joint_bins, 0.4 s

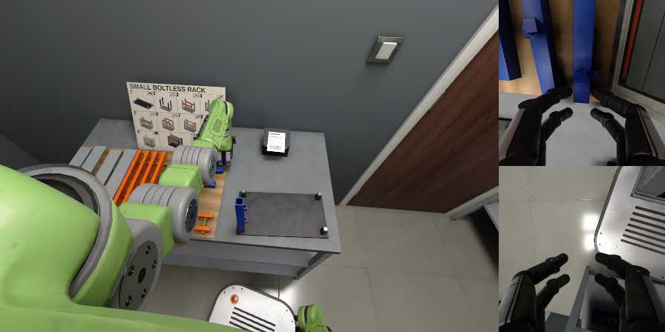R joints -20 -15 -1 49 151 45 94, 158 -220 517, -1 -21 -98, -31 93 -19, 40, tips 18 -28 147, 18 28 147, -18 28 147, -18 -28 147. L joints 13 43 11 28 146 108 -32, 606 319 850, -12 -4 -99, 95 28 -13, 27, tips 18 22 146, 18 -22 146, -18 -22 146, -18 22 146. Torso joints 786. Base. Head 20 55. Camera 101 25 1622, 54 20 -82, 34 -94 0

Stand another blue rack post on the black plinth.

128 128 128 128 128 128 128 80 128 128 128 128 128 128 128 128 128 128 128 128 128 128 128 128 128 127 128 43 128 125 128 128 131 128 128 131 128 128 125 128 128 128 128 128 128 128
